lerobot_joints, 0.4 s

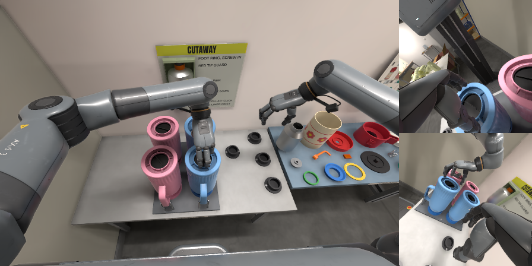R joints 33 74 -34 97 111 -69 -60, 544 -314 378, 0 0 -100, 20 98 0, 60, tips 17 8 124, 27 85 125, 6 85 125, -13 40 67. L joints 72 29 -74 86 113 -91 -100, 445 -24 338, 0 0 -100, 98 18 0, 84, tips 16 4 124, 28 -97 125, 6 -97 125, -13 -40 67. Torso joints 801. Base. Camera 125 -6 868, 61 -3 -79, -5 -100 0
{"right_j1.pos": 32.9, "right_j2.pos": 74.4, "right_j3.pos": -33.5, "right_j4.pos": 96.6, "right_j5.pos": 110.7, "right_j6.pos": -69.0, "right_j7.pos": -60.3, "right_grip.pos": 62, "right_thumb_x.pos": 16.9, "right_thumb_y.pos": 8.2, "right_thumb_z.pos": 123.7, "right_index_x.pos": 27.0, "right_index_y.pos": 84.8, "right_index_z.pos": 125.0, "right_middle_x.pos": 5.6, "right_middle_y.pos": 84.6, "right_middle_z.pos": 124.7, "right_ring_x.pos": -13.1, "right_ring_y.pos": 40.4, "right_ring_z.pos": 66.6, "left_j1.pos": 71.9, "left_j2.pos": 28.6, "left_j3.pos": -73.7, "left_j4.pos": 86.4, "left_j5.pos": 113.4, "left_j6.pos": -90.8, "left_j7.pos": -100.3, "left_grip.pos": 88, "left_thumb_x.pos": 16.5, "left_thumb_y.pos": 3.6, "left_thumb_z.pos": 123.7, "left_index_x.pos": 28.2, "left_index_y.pos": -97.5, "left_index_z.pos": 125.2, "left_middle_x.pos": 5.6, "left_middle_y.pos": -97.1, "left_middle_z.pos": 125.1, "left_ring_x.pos": -13.1, "left_ring_y.pos": -40.0, "left_ring_z.pos": 67.0, "t1.pos": 800.8, "forward.pos": 0.0, "left.pos": 0.0, "turn_left.pos": 0.0}

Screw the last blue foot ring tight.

{"right_j1.pos": 32.7, "right_j2.pos": 74.3, "right_j3.pos": -33.6, "right_j4.pos": 96.5, "right_j5.pos": 110.6, "right_j6.pos": -68.8, "right_j7.pos": -60.5, "right_grip.pos": 63, "right_thumb_x.pos": 17.1, "right_thumb_y.pos": 7.8, "right_thumb_z.pos": 123.6, "right_index_x.pos": 27.3, "right_index_y.pos": 84.9, "right_index_z.pos": 125.0, "right_middle_x.pos": 5.6, "right_middle_y.pos": 84.7, "right_middle_z.pos": 124.8, "right_ring_x.pos": -13.2, "right_ring_y.pos": 40.4, "right_ring_z.pos": 66.7, "left_j1.pos": 70.4, "left_j2.pos": 44.9, "left_j3.pos": -69.6, "left_j4.pos": 96.8, "left_j5.pos": 118.1, "left_j6.pos": -88.0, "left_j7.pos": -92.6, "left_grip.pos": 100, "left_thumb_x.pos": 16.5, "left_thumb_y.pos": 12.6, "left_thumb_z.pos": 121.9, "left_index_x.pos": 29.2, "left_index_y.pos": -105.5, "left_index_z.pos": 123.2, "left_middle_x.pos": 5.6, "left_middle_y.pos": -107.1, "left_middle_z.pos": 124.1, "left_ring_x.pos": -13.3, "left_ring_y.pos": -40.0, "left_ring_z.pos": 67.2, "t1.pos": 802.5, "forward.pos": 0.0, "left.pos": 0.0, "turn_left.pos": 0.0}
